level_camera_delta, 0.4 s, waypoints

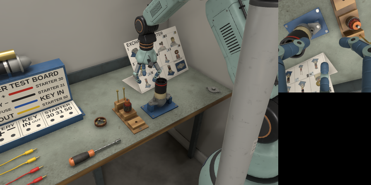R 28 538 854, 0 100 0, -94 0 34, 61, tips 0 -39 146, 33 19 147, -33 19 147. Base. Camera 744, 0 59 81, 100 1 0

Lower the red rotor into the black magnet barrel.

R420536468500553500501t500500500i500500500m500500500 B500500500
